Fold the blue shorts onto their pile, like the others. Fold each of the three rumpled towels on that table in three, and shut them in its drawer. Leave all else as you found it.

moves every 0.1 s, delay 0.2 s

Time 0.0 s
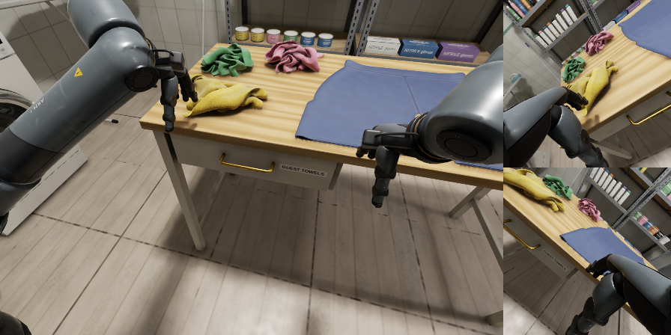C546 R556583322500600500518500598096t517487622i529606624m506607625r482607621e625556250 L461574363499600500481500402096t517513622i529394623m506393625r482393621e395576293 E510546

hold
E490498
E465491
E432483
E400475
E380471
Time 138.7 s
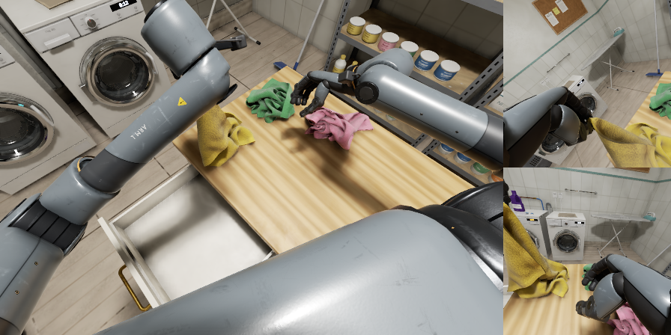C560 R534620364451585482467501595031t517523624i526571625m506571624r485571621e616574274 L467586359492597521537523410000t517455621i524443625m506445623r487449621e421590273 E478560

R502487502496497510500t500498500i500502500m500502500r500502500 L500464499506501503500e498484510
R501488501496498510500t500496500i500504500m500504500r500504500 L498465498506500503500e496484508
R500488500496500510500t500498500i500502500m500502500r500502500 L496465497506500503500e496485507
R498489499496500510500t500496500i500504500m500503500r500503500 L493465495507500502500
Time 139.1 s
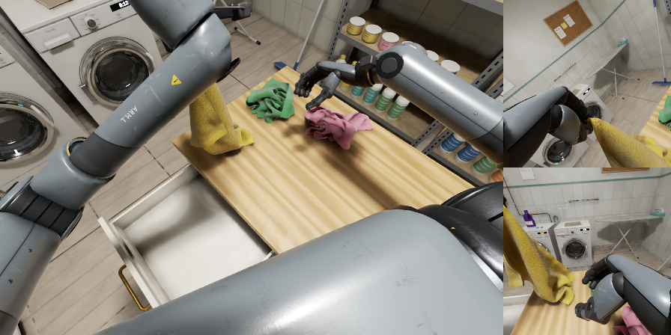C560 R536613365439576476463500593038t517519624i526574625m506574624r485575621e615576274 L468570359488595529535532412000t517455621i524443625m506445623r487449621e422584278 E478560

R497489499496500510500t500498500i500502500 L491465494507500502500
R495489499496500510500t500497500i500503500m500503500r500503500 L489466493506500503500
R494489499496500510500 L487466492506500503500
R493490499496500510500t500497500i500503500m500503500r500503500 L485466491506500503500
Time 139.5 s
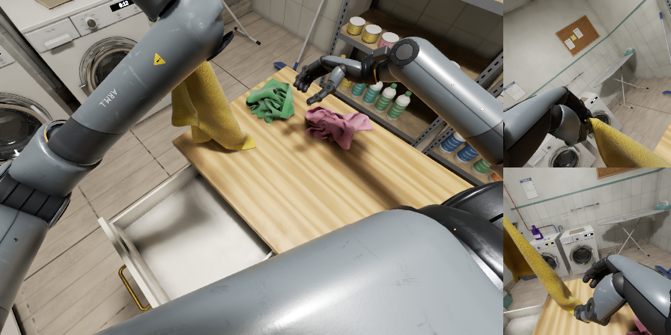C560 R535609365430566472463500593044t517517624i526577625m506577624r485577621e614581273 L465557358486592537534540415000t517455621i524443625m506445623r487449621e420579280 E478560

R492491499496500510500 L484466490506500503500
R491491498496500510500t500497500i500503500m500503500r500503500 L482467489506500502500e487487499
R489491497496500510500 L481467489507499502500
R487492497496500510500t500497500i500503500m500502500r500503500 L479467489507499503500
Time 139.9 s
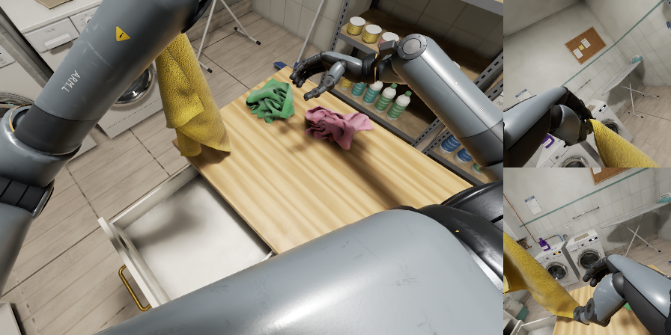C560 R531603364420551468463500593050t517514624i527580625m506581624r484581621e611585273 L459540354481586547531550419000t517455621i524443625m506445623r487449621e416574281 E478560

R487493497496500510500m500502500 L479469489506500503500
R487493497496500509500t500497500i500502500m500502500r500502500 L480471490505500502500
R488495496497500508500i500502500m500502500r500502500 L482475491505500502500
R490496497498500506500 L486482493504500502500
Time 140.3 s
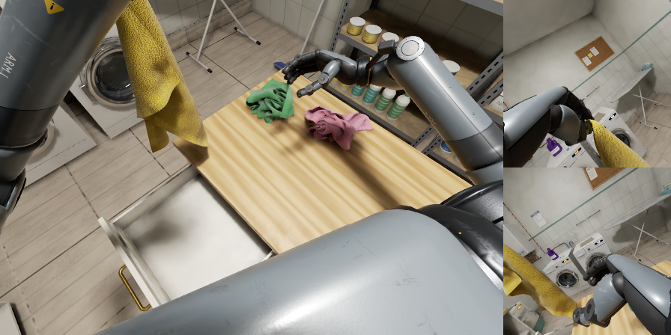C560 R526599363413536465463500593056t517511624i527583625m506583624r484583621e608590273 L450526349478581555530559425000t517455621i524443625m506445623r487449621e411569280 E478560

R493497498498500504500 L491488495503500501500
L496493497
R499500500
R500500500
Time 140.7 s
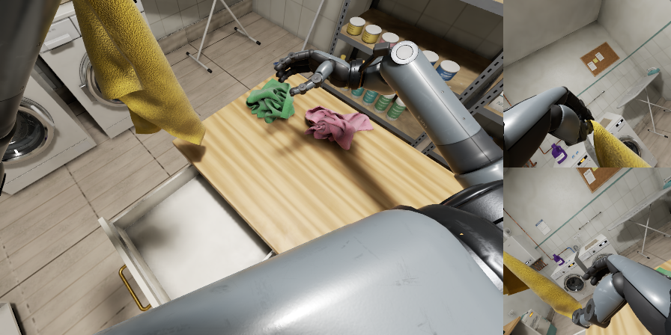C560 R522597362410526464463500593059t516509624i527585625m506585624r484585621e606593273 L444517346476577559529564429000t517455621i524443625m506445623r487449621e408566279 E478560

hold
hold
hold
hold
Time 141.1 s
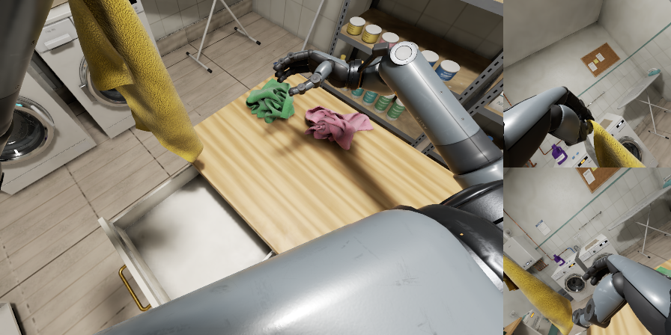C560 R521597362410526464463500593059t516509624i527585625m506585624r484585621e606593273 L443517346476577560528564429000t517455621i524443625m506445623r487449621e408566279 E478560

hold
hold
hold
hold
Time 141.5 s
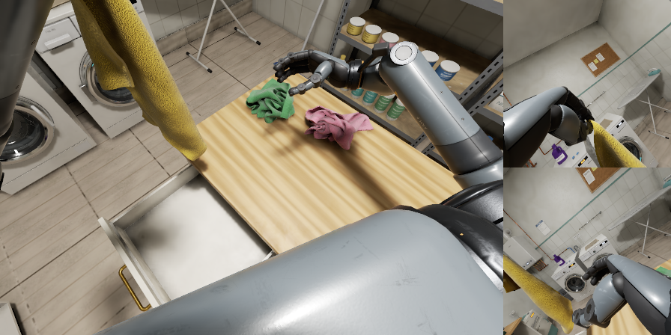C560 R521597362410526464463500593059t516509624i527585625m506585624r484585621e606593273 L443517346476577560529564429000t517455621i524443625m506445623r487449621e408566279 E478560

hold
hold
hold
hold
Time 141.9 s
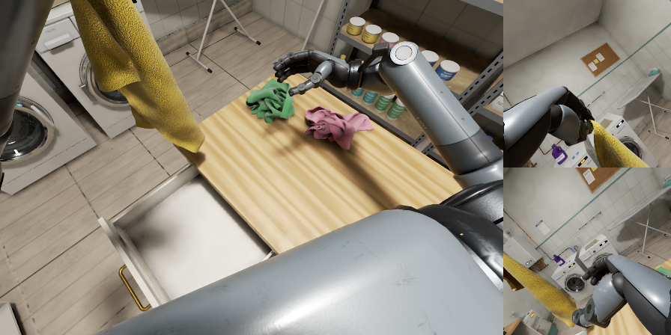C560 R521597362410526464463500593059t516509624i527585625m506585624r484585621e606593273 L443517346476577560529564429000t517455621i524443625m506445623r487449621e408566279 E478560

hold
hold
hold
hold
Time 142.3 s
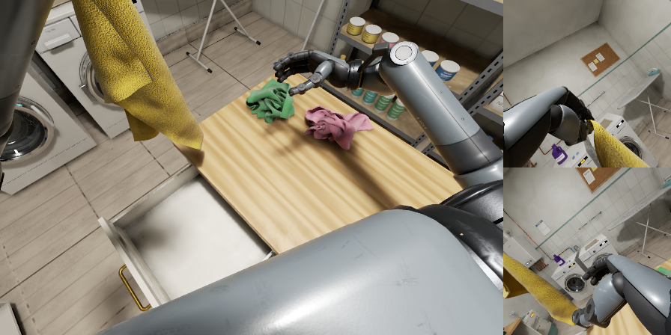C560 R521597362410526464463500593059t516509624i527585625m506585624r484585621e606593273 L443517346476577560529564429000t517455621i524443625m506445623r487449621e408566279 E478560

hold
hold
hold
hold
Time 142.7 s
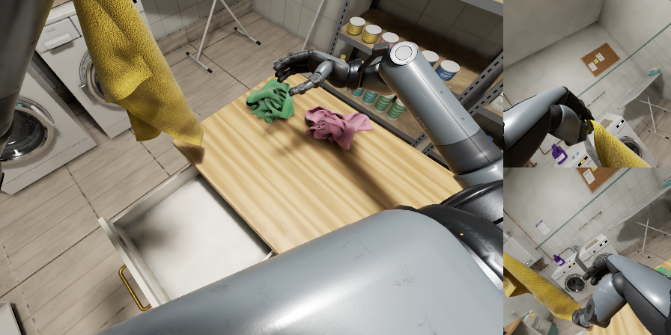C560 R521597362410526464463500593059t516509624i527585625m506585624r484585621e606593273 L443517346476577560529564429000t517455621i524443625m506445623r487449621e408566279 E478560

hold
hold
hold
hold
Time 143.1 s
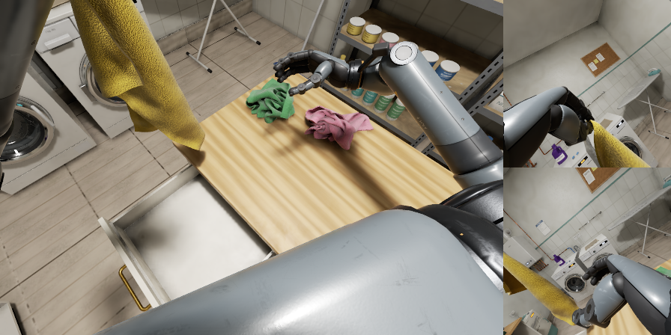C560 R521597362410526464463500593059t516509624i527585625m506585624r484585621e606593273 L443517346476577560529564429000t517455621i524443625m506445623r487449621e408566279 E478560

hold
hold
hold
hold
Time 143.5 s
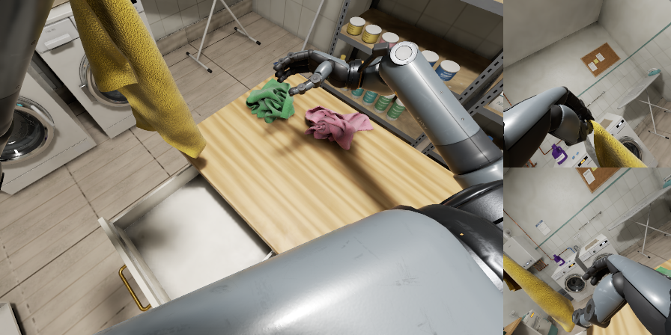C560 R521597362410526464463500593059t516509624i527585625m506585624r484585621e606593273 L443517346476577560529564429000t517455621i524443625m506445623r487449621e408566279 E478560

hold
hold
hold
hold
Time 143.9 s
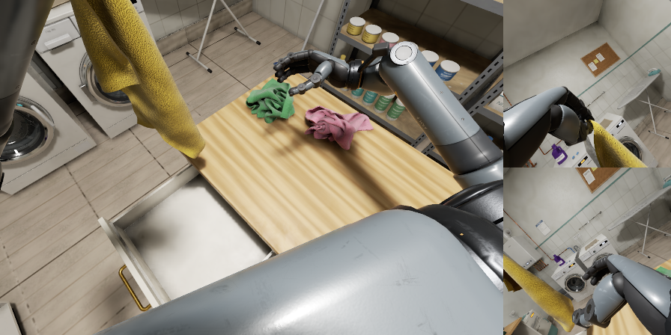C560 R521597362410526464463500593059t516509624i527585625m506585624r484585621e606593273 L443517346476577560529564429000t517455621i524443625m506445623r487449621e408566279 E478560

B493500500
B479500500
B467500500
B465500500
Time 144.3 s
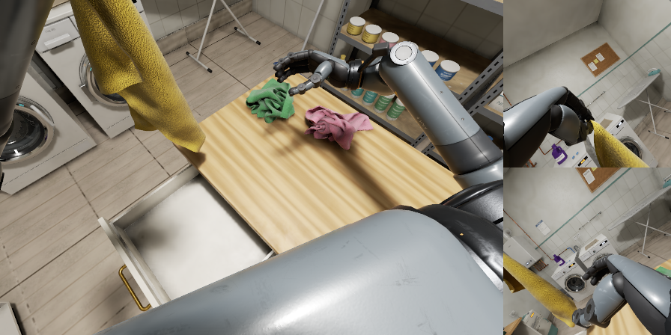C560 R521597362410526464463500593059t516509624i527585625m506585624r484585621e606593272 L443517346476577560529564429000t517455621i524443625m506445623r487449621e408566278 E478560

B473500500
B487500500
B498500495
B502500487
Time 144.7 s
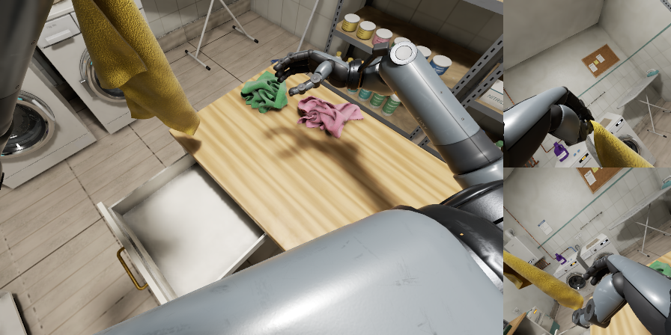C560 R521596363410526464463499593059t516509624i527585625m506585624r484585621e605593276 L443516346476576560528565429000t517455621i524443625m506445623r487449621e407566282 E478560

B502500477
R503498496 B500500468
R505497494 B499500459
L504498496 B499500452
